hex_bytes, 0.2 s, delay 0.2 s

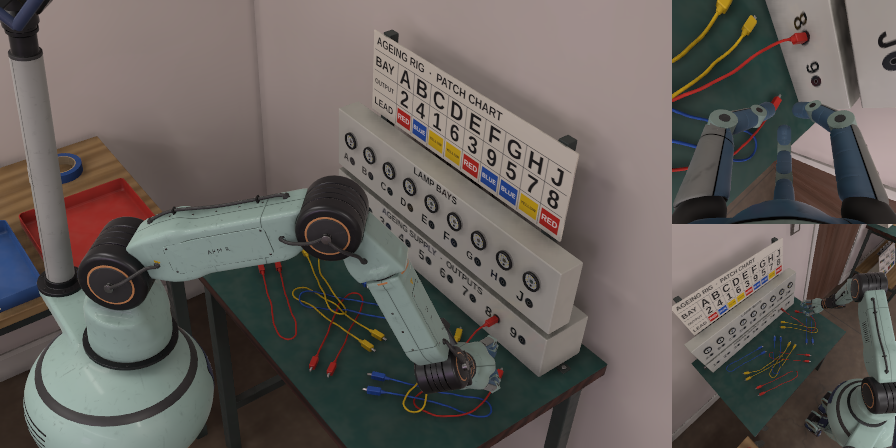R 289 1249 1120, 46 63 63, 89 -35 -29, 25, tips 0 -20 147, 17 10 147, -18 10 147. Base. Camera 2090, 0 63 78, 100 0 0

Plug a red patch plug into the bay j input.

7D18048E288A7B3742D3A800800800800800800800800800800800800
